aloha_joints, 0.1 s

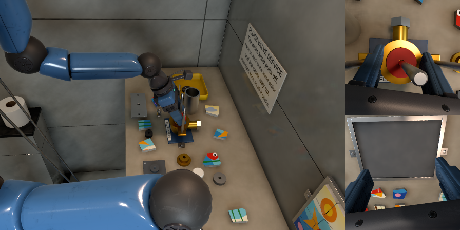R joints 24 -11 125 0 -114 -24, 327 -324 198, 0 0 -100, 0 100 0, 94. L joints -5 -4 91 7 -58 165, 513 153 78, 48 -15 -87, -30 -95 0, 55. Torso joints 827. Base. Camera 253 -473 722, 25 68 -69, 96 -29 6
[-0.088, -0.067, 1.580, 0.130, -1.004, 2.886, 0.58, 0.414, -0.200, 2.184, 0.001, -1.983, -0.414, 1.00, 0.827, 0.000, 0.000, 0.000]

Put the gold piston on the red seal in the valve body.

[-0.086, -0.117, 1.653, 0.129, -1.026, 2.888, 0.54, 0.415, -0.202, 2.186, 0.001, -1.982, -0.414, 1.00, 0.827, 0.000, 0.000, 0.000]
